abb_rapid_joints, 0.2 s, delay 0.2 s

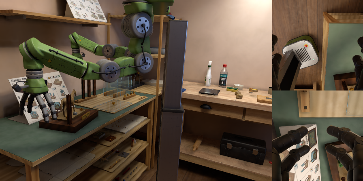R joints 17 17 66 27 119 143 -53, 571 -371 1087, -4 -8 -100, -93 37 1, 30, tips 18 -23 147, 18 23 147, -18 23 146, -18 -23 146. L joints 35 -9 75 47 119 149 -119, 440 449 1046, 0 0 -100, 92 -39 0, 126, tips 18 74 147, 18 -74 147, -18 -74 147, -18 74 147. Torso joints 828. Base. Camera -18 1244 1356, 8 -97 -23, -99 -10 4
T_ROB_R: MoveAbsJ [17.3,17.3,65.7,27.0,118.6,143.1,-53.4], vmax, fine, tool0;
T_ROB_R: g_MoveTo 30.1;
T_ROB_R: Set_thumb [18.2,-23.2,147.0];
T_ROB_R: Set_index [18.4,22.9,146.7];
T_ROB_R: Set_middle [-18.4,22.6,146.1];
T_ROB_R: Set_ring [-18.4,-22.8,146.2];
T_ROB_L: MoveAbsJ [35.2,-8.8,74.9,47.0,119.1,149.0,-119.3], vmax, fine, tool0;
T_ROB_L: g_MoveTo 126.1;
T_ROB_L: Set_thumb [18.4,74.0,146.6];
T_ROB_L: Set_index [18.4,-74.1,146.5];
T_ROB_L: Set_middle [-18.4,-74.1,146.5];
T_ROB_L: Set_ring [-18.4,74.1,146.5];
Set_torso [827.7];
Set_base [0.0,0.0,0.0];

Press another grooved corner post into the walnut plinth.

T_ROB_R: MoveAbsJ [25.6,29.6,48.4,26.6,126.7,131.5,-51.7], vmax, fine, tool0;
T_ROB_R: Set_thumb [18.2,-22.8,146.5];
T_ROB_R: Set_index [18.4,23.0,147.1];
T_ROB_R: Set_middle [-18.4,22.1,146.2];
T_ROB_R: Set_ring [-18.4,-22.9,146.2];
Set_base [0.1,0.0,0.0];
